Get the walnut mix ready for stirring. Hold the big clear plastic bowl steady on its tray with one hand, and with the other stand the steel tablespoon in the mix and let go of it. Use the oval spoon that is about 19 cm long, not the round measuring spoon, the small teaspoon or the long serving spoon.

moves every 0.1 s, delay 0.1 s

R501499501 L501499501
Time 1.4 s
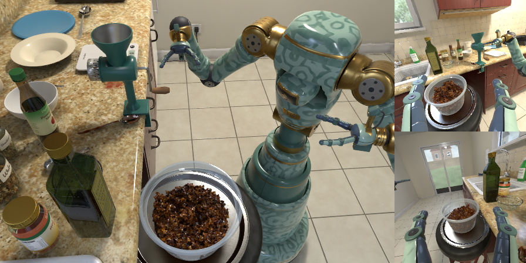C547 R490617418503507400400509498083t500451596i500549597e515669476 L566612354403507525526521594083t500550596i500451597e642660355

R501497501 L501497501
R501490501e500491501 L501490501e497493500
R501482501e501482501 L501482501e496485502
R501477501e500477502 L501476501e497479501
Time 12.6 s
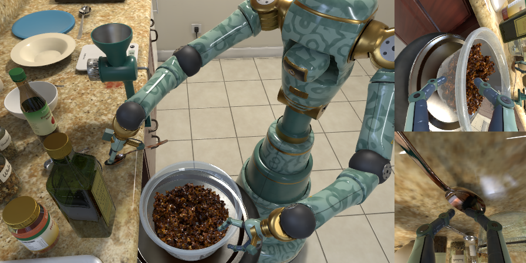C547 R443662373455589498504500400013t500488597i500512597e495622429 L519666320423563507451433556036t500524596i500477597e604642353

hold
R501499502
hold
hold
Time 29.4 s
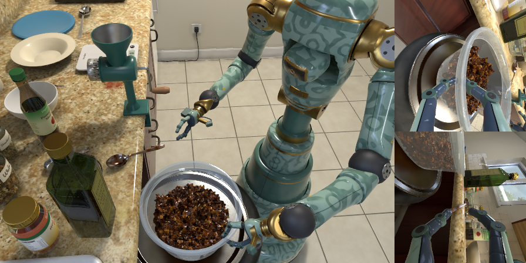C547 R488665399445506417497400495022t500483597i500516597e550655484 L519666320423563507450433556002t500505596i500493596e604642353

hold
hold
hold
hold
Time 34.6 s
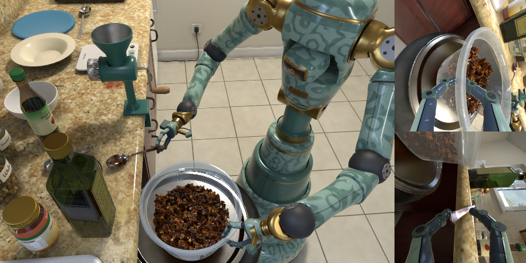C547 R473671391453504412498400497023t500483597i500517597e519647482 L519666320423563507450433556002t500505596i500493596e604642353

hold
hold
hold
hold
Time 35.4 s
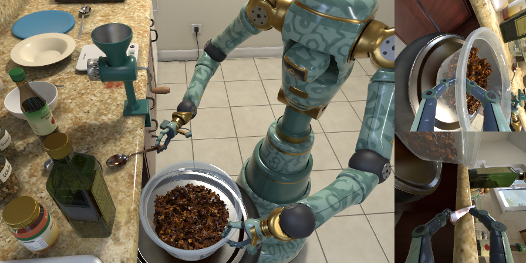C547 R473671391453504412498400497023t500483597i500517597e519647482 L519666320423563507450433556002t500505596i500493596e604642353

hold
hold
hold
hold
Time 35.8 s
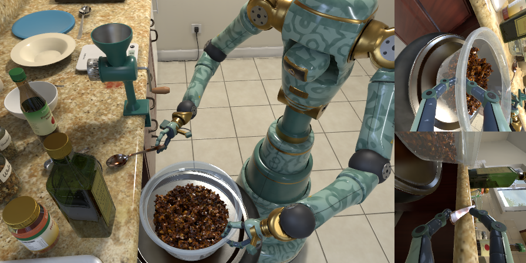C547 R473671391453504412498400497023t500483597i500517597e519647482 L519666320423563507450433556002t500505596i500493596e604642353

hold
hold
hold
hold
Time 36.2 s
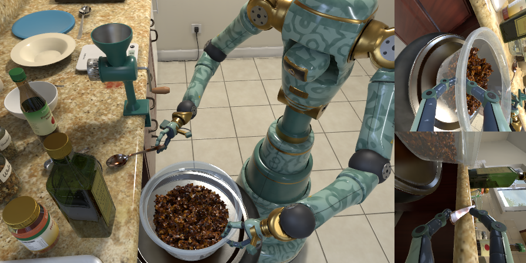C547 R473671391453504412498400497023t500483597i500517597e519647482 L519666320423563507450433556002t500505596i500493596e604642353

hold
hold
hold
hold
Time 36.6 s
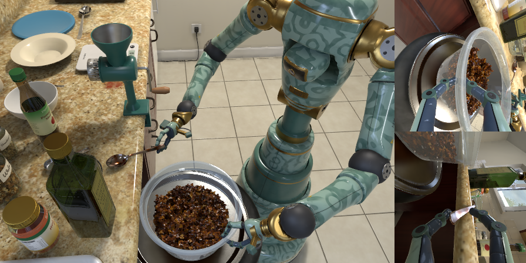C547 R473671391453504412498400497023t500483597i500517597e519647482 L519666320423563507450433556002t500505596i500493596e604642353

hold
hold
hold
hold
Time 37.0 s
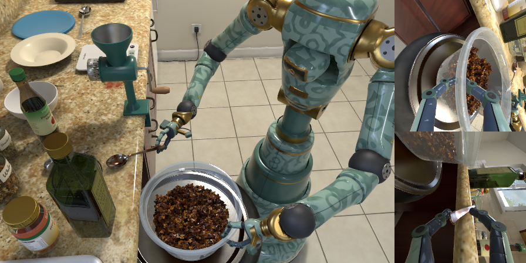C547 R473671391453504412498400497023t500483597i500517597e519647482 L519666320423563507450433556002t500505596i500493596e604642353

hold
hold
R500500501t500506500i500494500
R499500502
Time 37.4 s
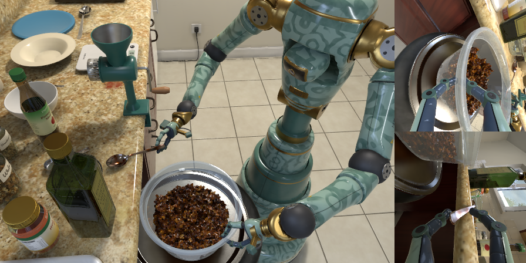C547 R473672391453504412498400497021t500484597i500516597e518646482 L519666320423563507450433556002t500505596i500493596e604642353

Rt500506500i500494500
Rt500506500i500494500
Rt500506500i500494500
Rt500506500i500494500
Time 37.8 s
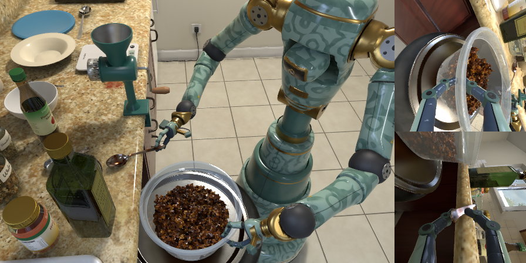C547 R473672391453504412498400497003t500493597i500508597e518646482 L519666320423563507450433556002t500505596i500493596e604642353

Rt500506500i500494500
Rt500506497i500492496
R501497501t500516490i500477484
R501494501t500523481i500467470
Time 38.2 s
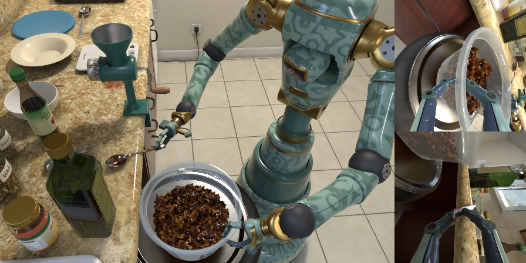C547 R473671391453504412498400497000t500496597i500505597e518646482 L519666320423563507450433556002t500505596i500493596e604642353

R502490500t500525478i500466466
R504485498t500526478
R506479496500499499500t500525479
R509473494t500524480
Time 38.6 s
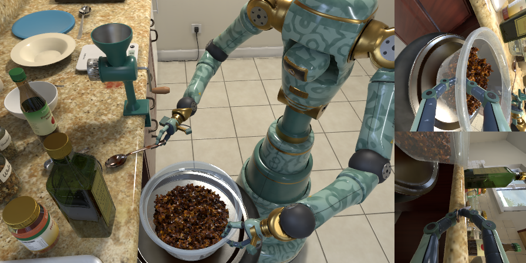C547 R474665390454504412498400497000t500497595i500505596e522648483 L519666320423563507450433556002t500505596i500493596e604642353

R511469493501498500500
R511468494501498500500
R511468494501498499500
R511468493501498499500t500522483i500466466
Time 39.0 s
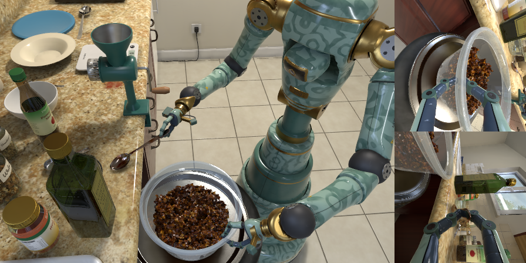C547 R479652387456505410497400496000t500499594i500505596e539658473 L519666320423563507450433556002t500505596i500493596e604642353

R511471493501499500500
R509476494501499500500t500520485i500465464
R507483496e505504482
R505488498i500464462e505503485
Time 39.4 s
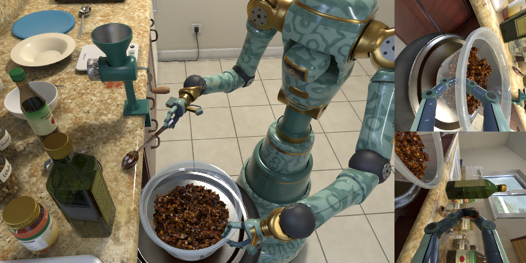C547 R482642384457507410497400494000t500500594i500506597e544661464 L519666320423563507450433556002t500505596i500493596e604642353

Re502501491
hold
hold
hold
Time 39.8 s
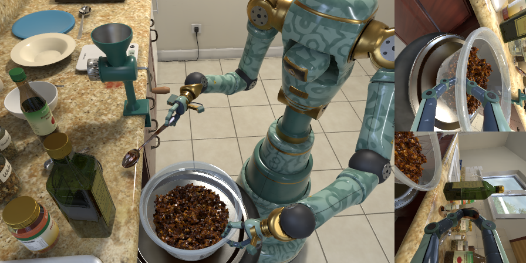C547 R483640384457507410497400494000t500500594i500506597e545661462 L519666320423563507450433556002t500506596i500493596e604642353

hold
Rt500519486i500465462
hold
hold
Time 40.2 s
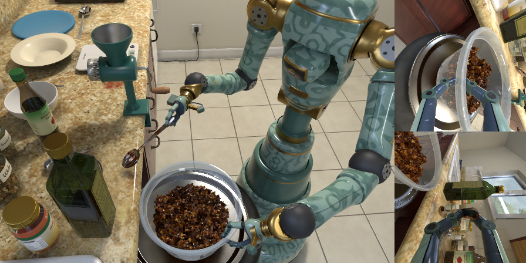C547 R483640384458507410497400494000t500500594i500506597e544661462 L519666320423563507450433556002t500506596i500493596e604642353

hold
hold
Rt500518487i500465461
hold
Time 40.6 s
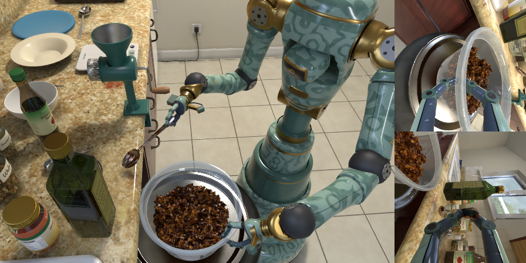C547 R483640384458507410497400494000t500500594i500506597e544661462 L519666320423563507450433556002t500506596i500493596e604642353

hold
hold
hold
Rt500518488i500465460
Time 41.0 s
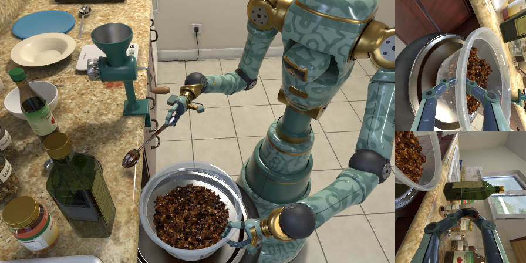C547 R483640384458507410497400494000t500500594i500506597e544661462 L519666320423563507450433556002t500506596i500493596e604642353

hold
hold
hold
hold
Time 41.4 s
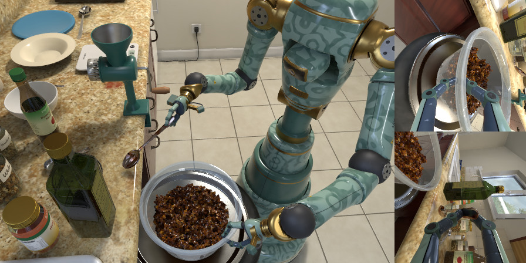C547 R483640384458507410497400494000t500499594i500506597e544661462 L519666320423563507450433556002t500506596i500493596e604642353

hold
hold
Ri500465459
R501497500501499500500
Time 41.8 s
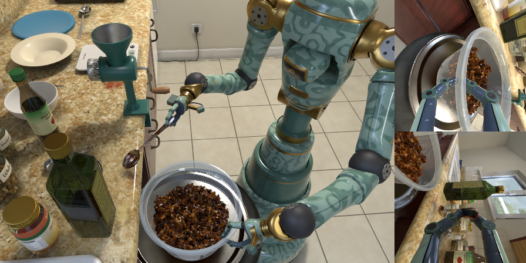C547 R483640384458507410497400494000t500499594i500505597e544661462 L519666320423563507450433556002t500506596i500493596e604642353

R501495499502496500500
R502491497502493501500
R502486494503490501500
R502480491505485501500
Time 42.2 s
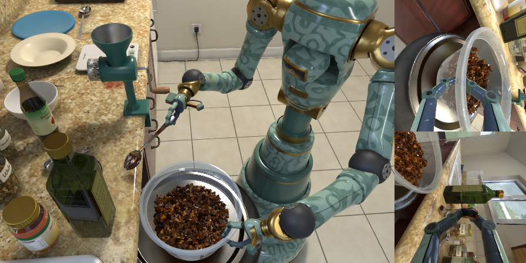C547 R483635381470511405499401489000t500499594i500505597e538660463 L519666320423563507450433556002t500506596i500493596e604642353

R503476488507481501500
R503473487508479501500
R504472487509479500500
R504474488510480500500
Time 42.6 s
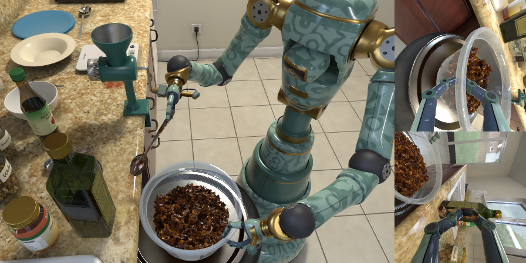C547 R485626376496522402504403478000t500499594i500505597e518653460 L519666320423563507450433556002t500505596i500493596e604642353

R504477490512481499500t500518488i500465458
R503480492514483497500
R503484494517486496500
R503488497519488495500
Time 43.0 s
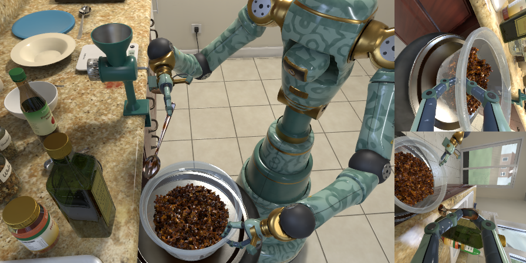C547 R486618372522542412508409459000t500499594i500505597e502640452 L519666320423563507450434556002t500505596i500493596e604642353

R503491499520490494500
R503493499521491494500
R503493499522491495500
R503493499521491495500e487469478
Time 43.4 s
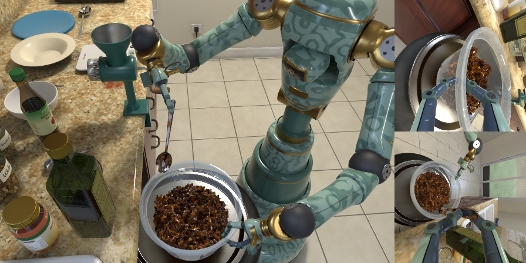C547 R488615372540567437510429431000t500499595i500505597e493627444 L519666320423563507450434556002t500505596i500493596e604642353

R503494499521491494500e488467482
R503494499519492495500t500518489i500466457e490468485
R502495500515494496500e493474487
R502496500511496497500e497481489
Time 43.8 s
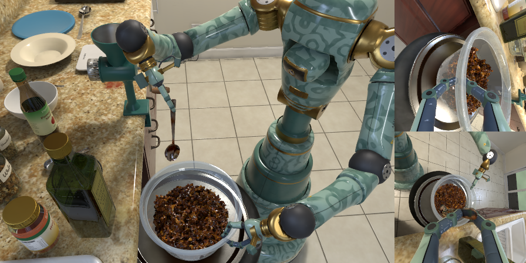C547 R488613371550576459513447416000t500498595i500505597e489615438 L519666320423563507450433556002t500505596i500493596e604643353

R502497500508497498500e499486491
R502498500504498499500t500521486
Rt500523484i500468460
R502499501500500500500t500524482i500469462
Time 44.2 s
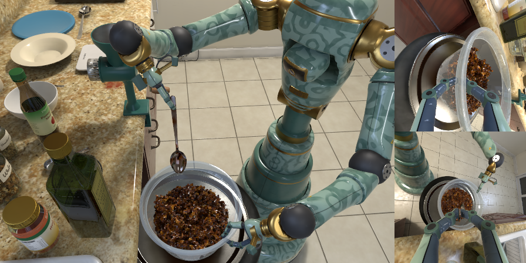C547 R488613371553578467515453413000t500496597i500502595e489611436 L519666320423563507450433556002t500505596i500493596e604642353

hold
hold
hold
hold
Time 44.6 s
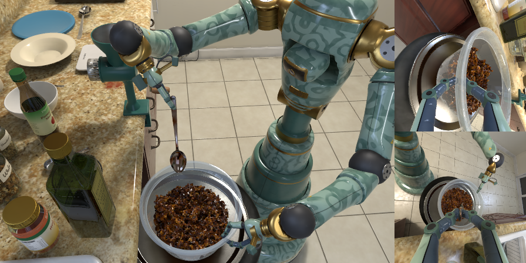C547 R488613371553578467515453413000t500496597i500503595e489611436 L519666320423563507450433556002t500505596i500493596e604642353

hold
Rt500524482i500468464
hold
hold
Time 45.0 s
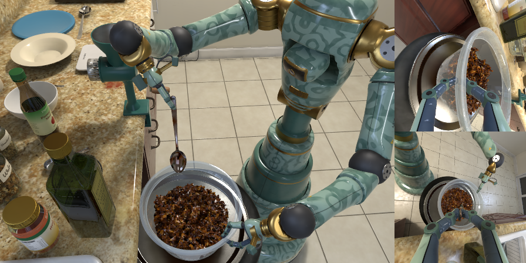C547 R488613371553578467515453413000t500496597i500503595e489611436 L519666320423563507450433556002t500505596i500493596e604642353

hold
hold
hold
hold
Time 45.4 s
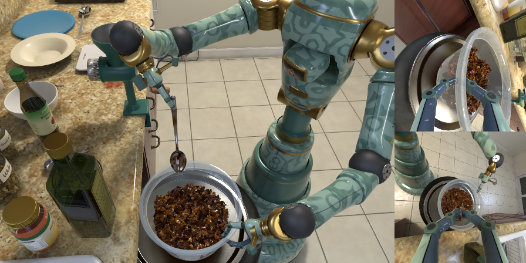C547 R488613371553578467515453413000t500496597i500503595e489611436 L519666320423563507450433556002t500505596i500493596e604642353

hold
hold
Rt500525481i500469465
hold
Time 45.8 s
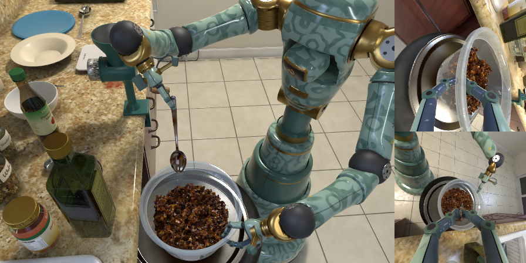C547 R488613371553578467515453413000t500496597i500503595e489611436 L519666320423563507450433556002t500505596i500493596e604642353

hold
hold
hold
hold
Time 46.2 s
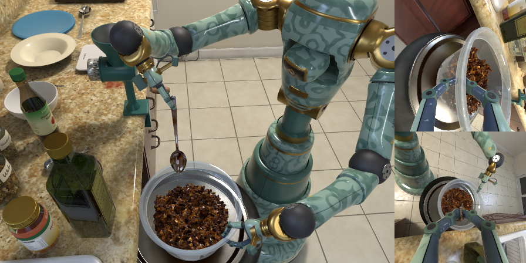C547 R488613371553578467515453413000t500496597i500503595e489611436 L519666320423563507450433556002t500505596i500493596e604642353

hold
R501504501501500500500t500525480i500469466
R501510501502501499500e499500503
R501518502504502498500e497498507
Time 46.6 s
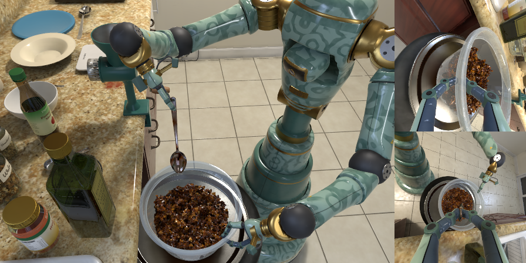C547 R488615371553578468514454412000t500496597i500503595e488611437 L519666320423563507450433556002t500506596i500493596e604642353

R501526503506503498500e498500509
R500534503507504497500e499502508
R500538503507505497500e500506505
R500537503507504497500
